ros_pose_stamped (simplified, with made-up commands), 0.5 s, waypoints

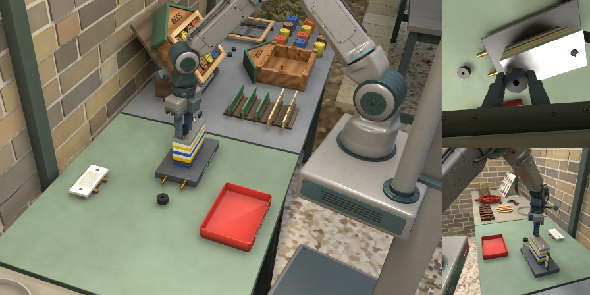R 523 231 156, 0 0 -100, -4 -100 0, 32. Base. Camera -134 1168 944, 40 -70 -60, -85 -52 5
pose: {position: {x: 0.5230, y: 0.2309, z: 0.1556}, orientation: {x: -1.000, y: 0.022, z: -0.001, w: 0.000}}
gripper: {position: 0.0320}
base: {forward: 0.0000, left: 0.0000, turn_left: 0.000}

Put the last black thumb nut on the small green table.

pose: {position: {x: 0.5231, y: 0.2312, z: 0.1604}, orientation: {x: -0.935, y: -0.354, z: -0.001, w: 0.000}}
gripper: {position: 0.0004}
